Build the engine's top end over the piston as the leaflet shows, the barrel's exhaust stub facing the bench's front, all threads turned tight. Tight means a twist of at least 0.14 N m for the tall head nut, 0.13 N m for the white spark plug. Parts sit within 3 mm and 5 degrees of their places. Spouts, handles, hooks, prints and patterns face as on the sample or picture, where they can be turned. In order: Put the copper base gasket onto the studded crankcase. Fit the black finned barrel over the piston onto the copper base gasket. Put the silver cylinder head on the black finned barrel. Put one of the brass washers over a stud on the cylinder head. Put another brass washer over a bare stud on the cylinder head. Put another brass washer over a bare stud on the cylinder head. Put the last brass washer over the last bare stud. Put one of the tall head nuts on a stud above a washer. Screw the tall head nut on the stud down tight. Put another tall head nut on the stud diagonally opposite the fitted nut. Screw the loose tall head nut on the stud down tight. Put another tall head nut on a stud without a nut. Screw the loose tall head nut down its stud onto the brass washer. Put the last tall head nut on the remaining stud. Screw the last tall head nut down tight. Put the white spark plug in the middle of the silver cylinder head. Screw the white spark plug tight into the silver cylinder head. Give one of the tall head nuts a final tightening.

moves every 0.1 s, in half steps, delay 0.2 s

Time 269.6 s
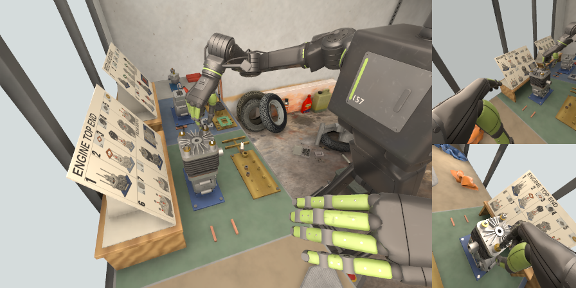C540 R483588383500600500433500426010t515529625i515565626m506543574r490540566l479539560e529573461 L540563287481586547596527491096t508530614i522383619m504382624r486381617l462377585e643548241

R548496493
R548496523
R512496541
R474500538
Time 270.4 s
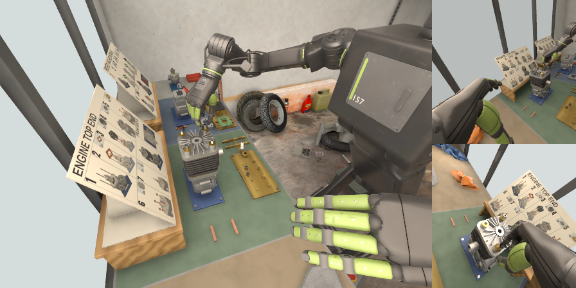C540 R484588384500600500433500425011t515529625i515566626m506543574r490540566l479539560e530573463 L541563287480586547596527491096t508530614i522383619m504382624r486381617l462377585e643548241

R548496493
R546498522
R512498541
R474498538
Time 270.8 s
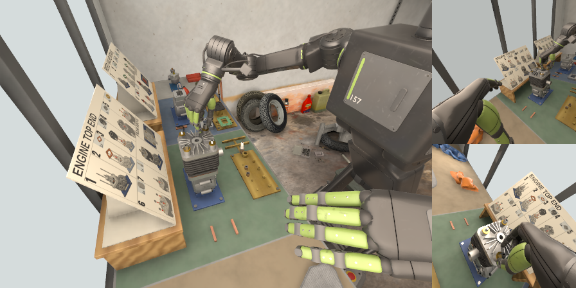C540 R487588379500600500433500426012t513527625i515565626m506543574r490540566l479539560e528574460 L540563288481586547596527490096t508530614i522383619m504382624r486381617l462377585e643548241

R453500512
R456500485
R493500462
R529498464
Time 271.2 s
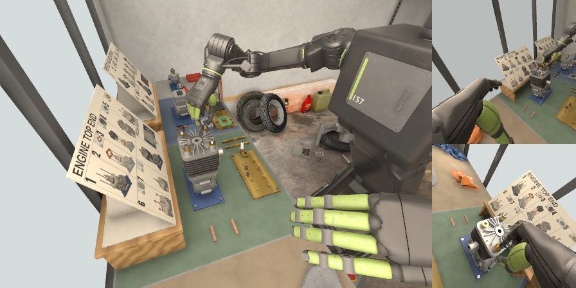C540 R484588384500600500433500426011t515529625i515566626m506543574r490540566l479539560e530573463 L541563287480586547596527491096t508530614i522383619m504382624r486381617l462377585e643548241

R549496495
R548496523
R510498540
R474500538
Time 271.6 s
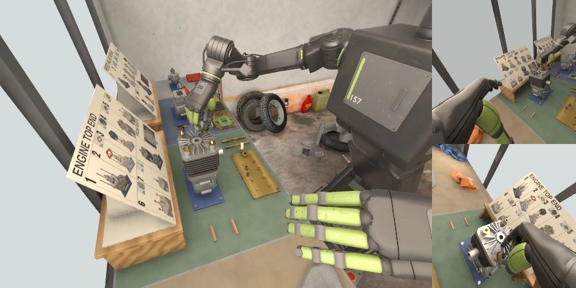C540 R487588379500600500433500426012t513527625i515565626m506543574r490540566l479539560e528574460 L540563288481586547596527490096t508530614i522383619m504382624r486381617l462377585e643548241

R454500511
R452500487
R474500481
R494498491
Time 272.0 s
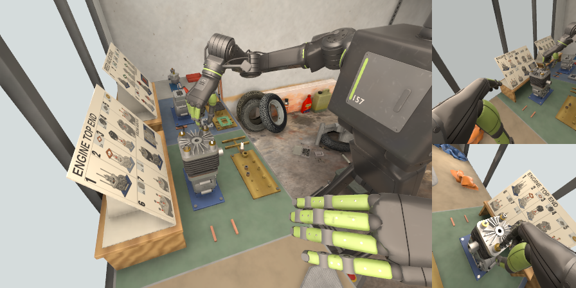C540 R484588384500600500433500426011t515529625i515566626m506543574r490540566l479539560e530574463 L541563287480586547596527491096t508530614i522383619m504382624r486381617l462377585e643548241

hold
hold
hold
hold
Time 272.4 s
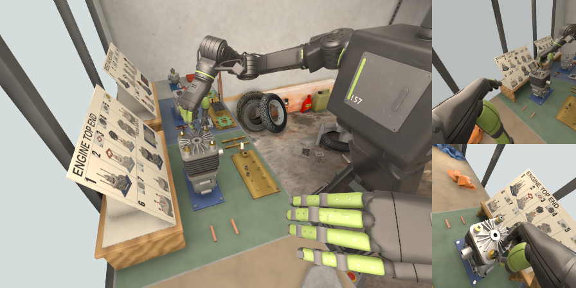C540 R481588381500600500433500426010t515529625i515565626m506543574r490540566l479539560e528574459 L540563287481586547596527490096t508530614i522383619m504382624r486381617l462377585e643548241

R519498484
R539498474
R549498495
R546498522t508503500
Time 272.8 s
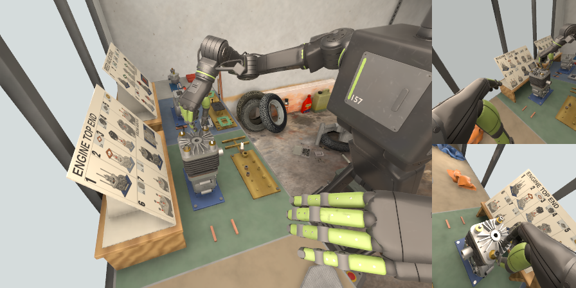C540 R482588381500600500433500426011t512529625i515565626m506543574r490540566l479539560e528574459 L540563287481586547596527490096t508530614i522383619m504382624r486381617l462377585e643548241

R512498541
R475498536t500501500
R454500511
R455500483t499500500
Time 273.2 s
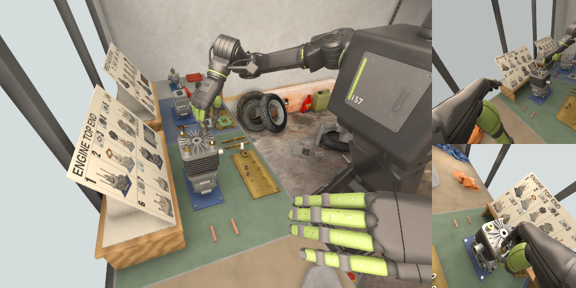C540 R489588383500600500434500425011t516529625i515567626m506543574r490540566l479539560e531574464 L541563287481586547596527491096t508530614i522383619m504382624r486381617l462377585e643548241

R492500464e480496467
R529496464
R549496495
R548498523t508504500
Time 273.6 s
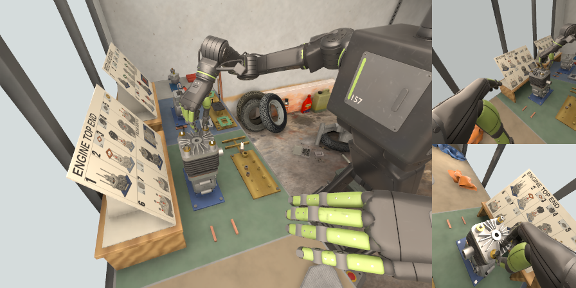C540 R482588381500600500433501426012t513527625i515565626m506543574r490540566l479539560e528574459 L540563288481586547596526490096t508530614i522383619m504382624r486381617l462377585e643548241

R512498541
R474498538t501501500
R454500511
R455500483i499494499
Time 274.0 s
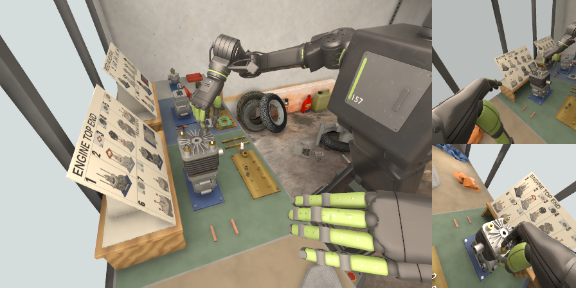C540 R489588383500600500434500425011t515529625i515566626m506543574r490540566l479539560e531573464 L541563287480586547596527491096t508530614i522383619m504382624r486381617l462377585e643548241

R492500464
R531498466i500499500
R548496493i500501500
R549498522t508502500i500501500
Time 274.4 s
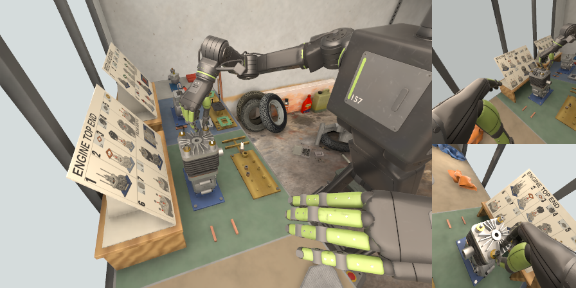C540 R482589381500600500433501426011t513528625i515564626m506543574r490540566l479539560e528573459 L540563288481586547596526490096t508530614i522383619m504382624r486381617l462377585e643548241

R513498540t505502500
R474498538t501501500
R454500511
R455500483i499494499
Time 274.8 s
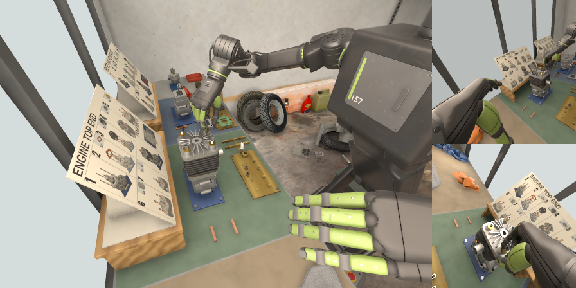C540 R489588383499600500434500425012t515529625i515568626m506544574r490540566l479539560e531574464 L541563287480586547596527491096t508530614i522383619m504382624r486381617l462377585e643548241

R492500464
R530498467i500499500
R548496493t502502499
R546498522t506504499
